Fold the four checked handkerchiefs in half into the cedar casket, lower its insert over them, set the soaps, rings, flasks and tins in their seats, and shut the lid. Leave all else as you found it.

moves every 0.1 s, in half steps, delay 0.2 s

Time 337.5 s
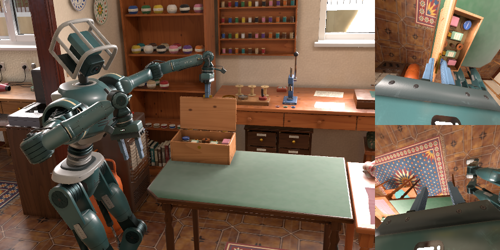C520 R443652589517598495405517526049e373624557 L518663806495599485473484405017e447624808

L495498481513500496500
L494498477513500496500
L494498477513500496500
L493498479513500496500
L493500479513500496500
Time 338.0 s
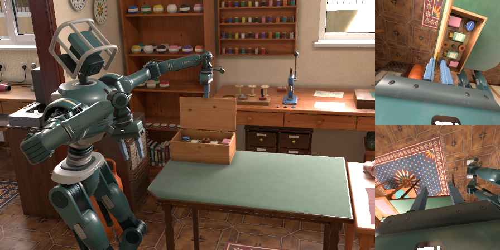C520 R443652589517598495405517526049e373624557 L516662802499600495472494404015e444623810

L494500477513500496500
L494500477515500496500
L494502477515500496500
L492502474515500496500
L492504472515500496500
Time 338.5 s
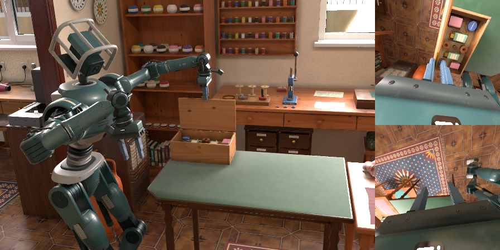C520 R443652589517598495405517526049e373624557 L515662796503600507472508404014e443624810

L491506468517500497500
L489508466517500497500
L488512462517500495500
L489514458517500495500
L489516456519500495500
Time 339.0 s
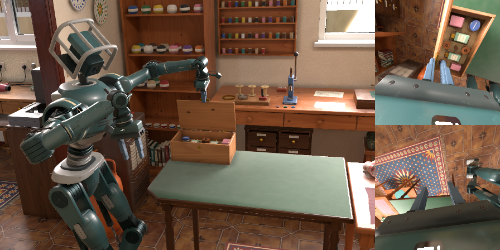C520 R443652589517598495405517526049e373624557 L513663788506597522473523407014e444623810

L489520456519500495503
L489522460519500495500
L488524462519500495500e526488478
L490528462521500493500e528490476
L490532464521500493500
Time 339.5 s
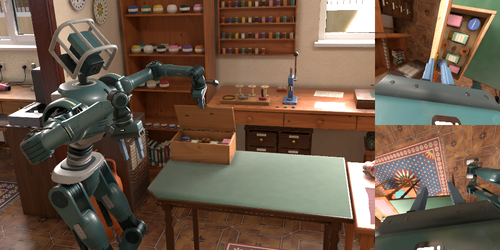C520 R443652588517598495405517526049e373624557 L510668777511591539475540412017e448623806

L490536464519500495500
L491538466519500495500
L491540470521500495500
L493542470521500495500
L494544475519500495500e538504454
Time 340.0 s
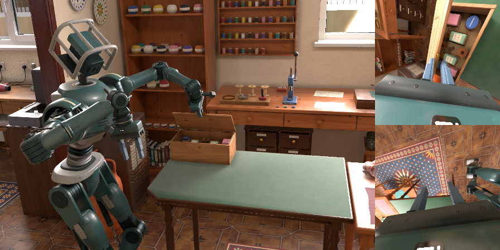C520 R443652588517598495405517526049e373624557 L507675766516582555477558422017e457622799

L494544477519500493500e537496451
L493542479519500493500e535502451
L493542479519500495500e533512451
L495540481519500495500
L496540485517500495500
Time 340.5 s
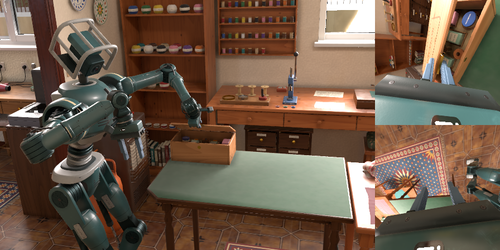C520 R443652589517598495405517526049e373624557 L505687759521569570481573434018e467623786

L498536488515500496500
L498534489515500496500
L497530491513500496500
L497524495511500498500
L499518496507500497500
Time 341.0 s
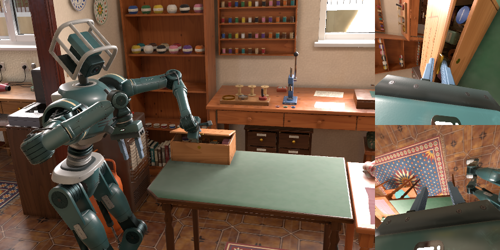C520 R443652589517598495405517526049e373625557 L504697755523556580484583446018e474629774

L498516498506500499500
hold
hold
hold
L500504500502500498503
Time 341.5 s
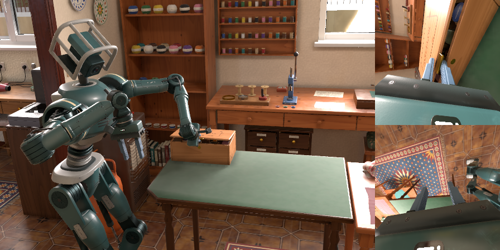C520 R443652588517598495405517526049e373625557 L503702754524550583486587452018e476633769

L500510500507500497500
L500516498509500497500
L500518498509500497500
L500518498506500499500
L500516500506500499500
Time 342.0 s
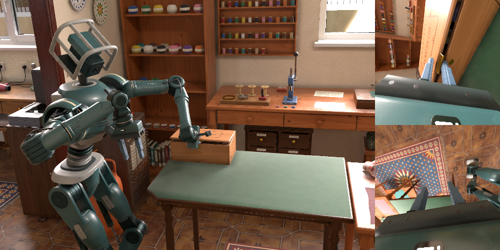C520 R443652589517598495405517526049e373625557 L503704754525546585487589456021e476635767

L500512500504500499500
L500510500504500499500
L500510500504500499500
L500510500
hold
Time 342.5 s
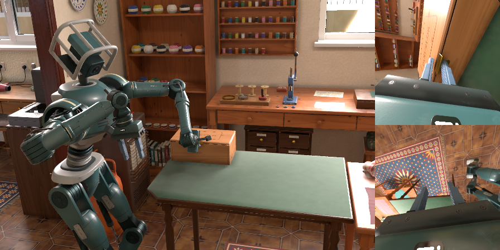C520 R443652589517598495405517526049e373625557 L503707754525541588489591460021e477638764

hold
L497496491500500500504
L495492481500500500517
L491484470498500500500e506486477
L488478462496500501539e507476473
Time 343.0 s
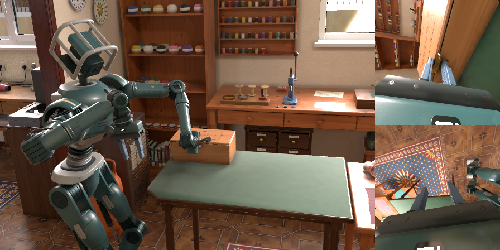C520 R443652589517598495405517526049e373625557 L503708753525540588489591461027e477639762

L486470449489500502500e507470471
L484464440485500504539e506466475
Re502506500 L484456439481500505500e504450476
L485450443481500505536e502438476
L485448445481500505500e498428475
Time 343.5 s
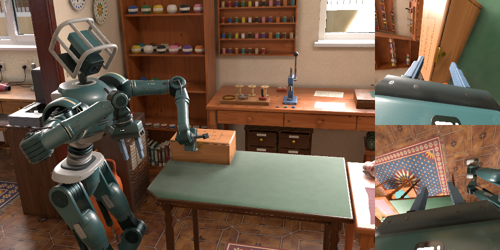C520 R443652589517598495405517526049e373624557 L499701740525548584487588454069e479633756

L485450447481500505527e494430475
L488456453483498503500e493446483
L492466464488498502500e492458485
L495482481
hold
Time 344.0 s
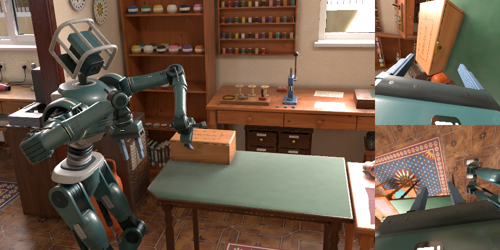C520 R443652588517598495405517526049e373624557 L496688726522562575484578440110e478616750

hold
L500500500
hold
hold
hold
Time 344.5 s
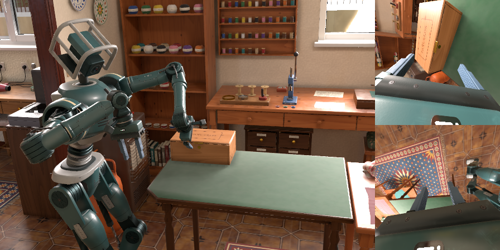C520 R443652589517598495405517526049e373624557 L495686725522564574484577438110e478613749

hold
hold
hold
hold
hold
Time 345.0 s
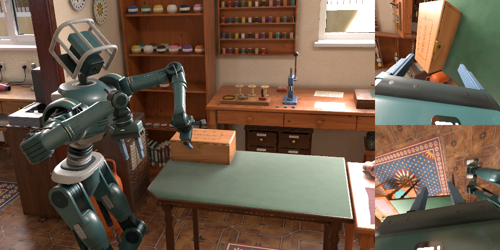C520 R443652589517598495405517526049e373624557 L495686725522564574484577438110e478613749

done
